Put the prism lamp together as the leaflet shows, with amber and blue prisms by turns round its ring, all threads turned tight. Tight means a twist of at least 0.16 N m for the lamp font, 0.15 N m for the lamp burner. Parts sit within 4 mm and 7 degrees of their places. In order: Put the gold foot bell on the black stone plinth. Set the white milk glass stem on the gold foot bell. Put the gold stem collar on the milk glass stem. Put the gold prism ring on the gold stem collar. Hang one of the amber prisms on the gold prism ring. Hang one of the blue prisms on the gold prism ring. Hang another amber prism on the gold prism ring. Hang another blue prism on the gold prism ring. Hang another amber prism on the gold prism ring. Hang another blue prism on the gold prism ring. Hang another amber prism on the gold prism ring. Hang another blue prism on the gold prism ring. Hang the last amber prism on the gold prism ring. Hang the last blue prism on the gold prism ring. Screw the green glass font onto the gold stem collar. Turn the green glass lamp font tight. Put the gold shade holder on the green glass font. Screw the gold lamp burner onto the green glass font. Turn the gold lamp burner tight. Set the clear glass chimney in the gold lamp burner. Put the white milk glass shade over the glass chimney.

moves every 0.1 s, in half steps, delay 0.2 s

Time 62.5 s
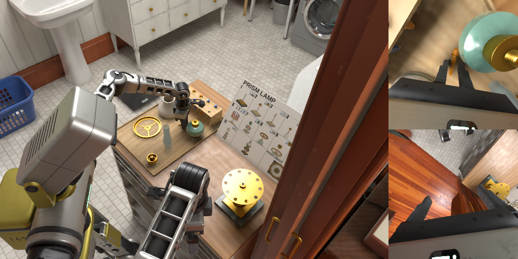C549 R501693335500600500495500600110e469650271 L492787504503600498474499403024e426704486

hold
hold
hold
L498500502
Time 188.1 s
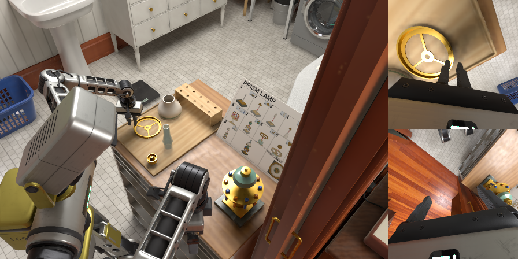C549 R501693335500600500495500600110e469650272 L430782504500600500400500510017e372695476

hold
L502506502
L505512505
L505520505
L502522502
L502516500
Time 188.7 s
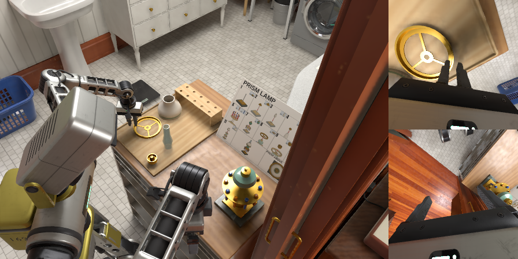C549 R501693335500600500495500600110e469650272 L431785504500600500400500510017e374695477

L500508500500498500483
hold
L500500500500500500500
hold
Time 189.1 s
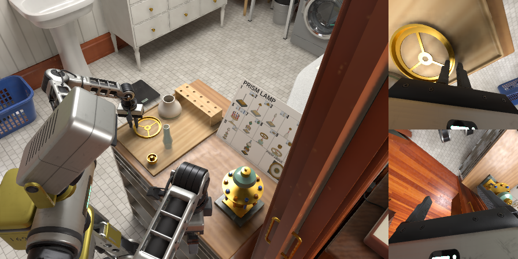C549 R501693335500600500495500600110e469650272 L431787504500600500400500509005e375696478

L500498500
L500484500
L500464500e485496492
L502430498e476494487
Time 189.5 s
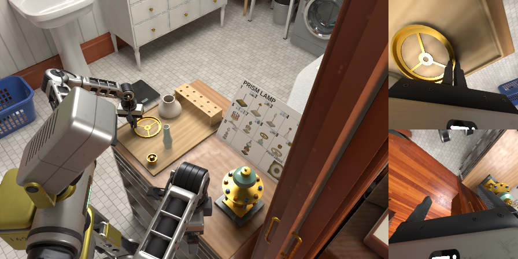C549 R501693335500600500495500600110e469650272 L431785504501600500400501510005e374695477

Re500500500 L511398491e474486483
L522382479e482484486
L532380468e491486493
L547386454500500498500e506488503
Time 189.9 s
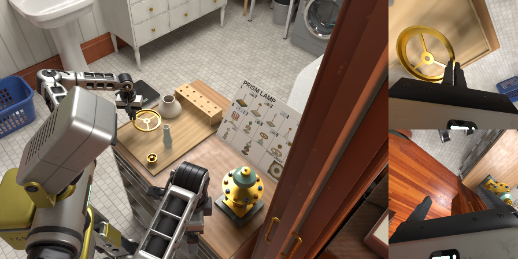C549 R501693335500600500495500600110e469650272 L434763501500600500400500510005e369693474

L558396443e520492514
L570408431498500496500e539500526
L578418424e554506534
L583432420
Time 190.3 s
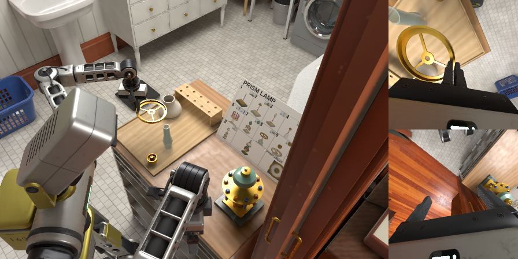C549 R501693335500600500495500600110e469650272 L445744491501600500400501509005e373692477

L587442415500500496500
L588450411
L590456411500500496500
L592464409498500496500
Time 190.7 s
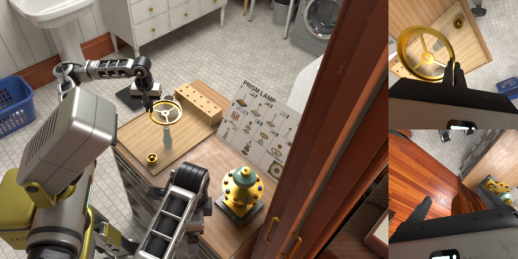C549 R501693335500600500495500600110e469650272 L465730470503600500400503509005e391692485

L594470408497500494500
L594474408
L594476406500500496500
L596482406500500496500e635498470
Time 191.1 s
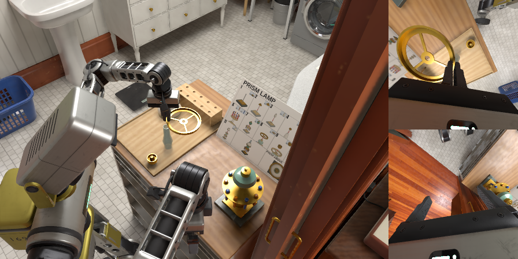C549 R501693335500600500495500600110e469650272 L482724453505600499401505509005e420694488

L595486404499502494500e626492459
L596490406499502494500e619490448
L595494404499500494500e606478441
L596496406e599474432
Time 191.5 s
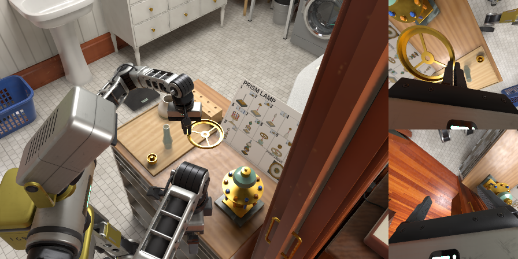C549 R501693335500600500495500600110e469650272 L502721433508600499401508510005e448693479

L594498408499500494500
L592504411
L585506419499500494500
L561508440
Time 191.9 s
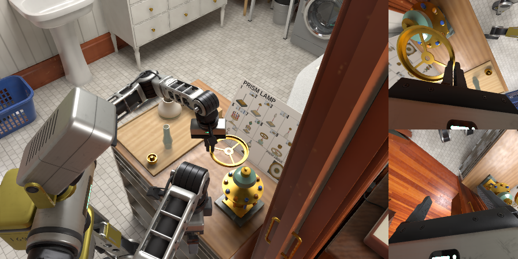C549 R501693335500600500495500600110e469650272 L521721413510600499401510509005e468689463

L538508463
L518506486
hold
hold
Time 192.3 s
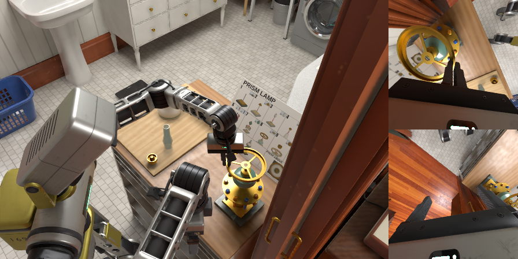C549 R501693335500600500495500600110e469650272 L531722403511599499401511509005e475688453

L500498500
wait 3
L500504498500500498500
L502510496
L502518498
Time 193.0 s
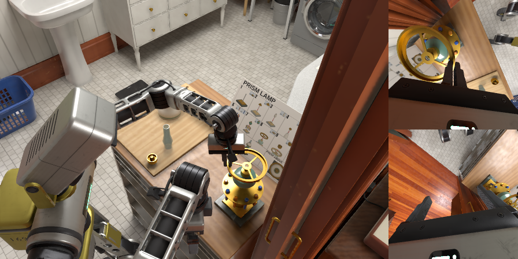C549 R501693335500600500495500600110e469650272 L531723403512599498401512509005e475688453

L500522500
L500520500
L500516500
hold
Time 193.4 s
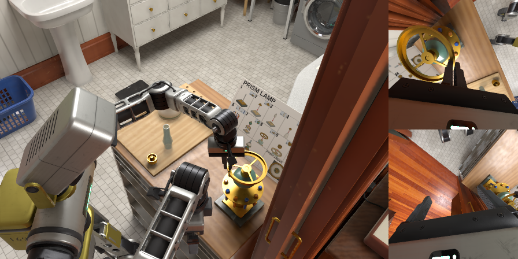C549 R501693335500600500495500600110e469650272 L531727403512599498401512509005e475690454

hold
hold
L500500500500500500511
hold
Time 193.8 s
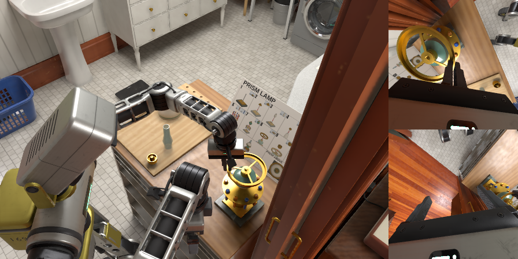C549 R501693335500600500495500600110e469650272 L531728403512599498401512509005e475691454

hold
hold
L500492500
L500478500
L483468510500502502500
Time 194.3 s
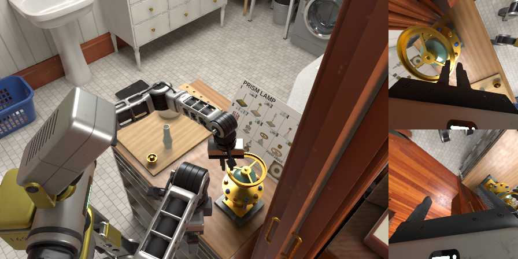C549 R501693335500600500495500600110e469650272 L531727403512599498401512509016e475691454

L455470529500504502500
L431492548500506502500
L414524558500508504500
L407552561501508506540
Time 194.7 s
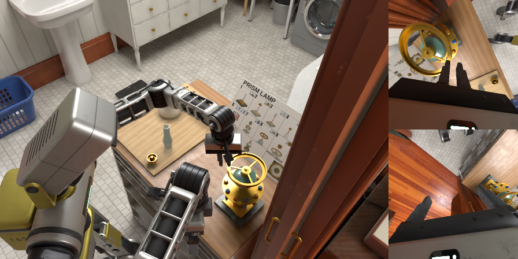C549 R501693335500600500495500600110e469650272 L525722407511599498401512511016e470689460

L405562562501508506540
L407566561501508506540
L409570561501506506512
L410574559501506506500
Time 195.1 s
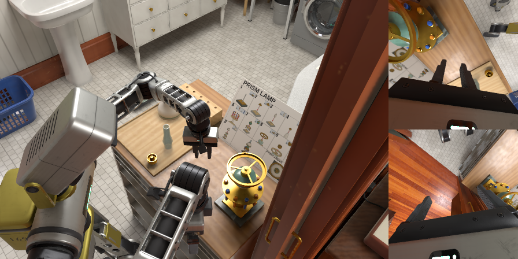C549 R501693335500600500495500600110e469650272 L503734422508600498402508518057e453696476

L410574559501508506500
L412574559501508506500
L412574557502506504500
L414574557502506504500
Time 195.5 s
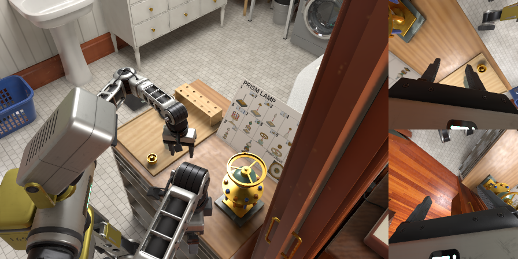C549 R501693335500600500495500600110e469650272 L485750435505600499403505523061e431699486

L414576557501508506500
L420576554501508506500
L425572549500506504500
L438558540500504502500
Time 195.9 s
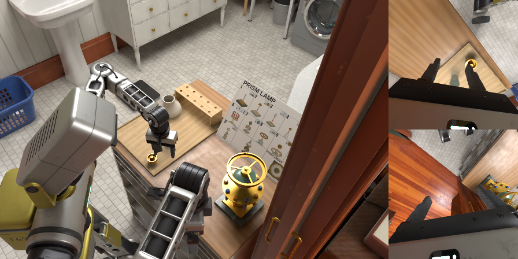C549 R501693335500600500495500600110e469650272 L469764445502600499404502527061e409695488

L459542527500502502500
L480524515
L493510507
hold
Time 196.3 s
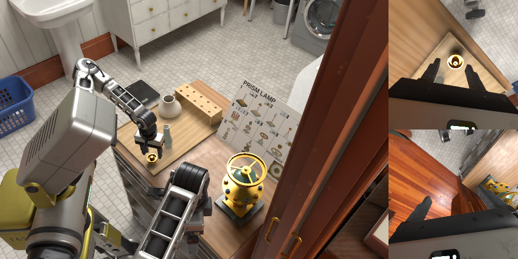C549 R501693335500600500495500600110e469650272 L458775453500600500405500530061e401691487

hold
hold
hold
L500512502
L500528504
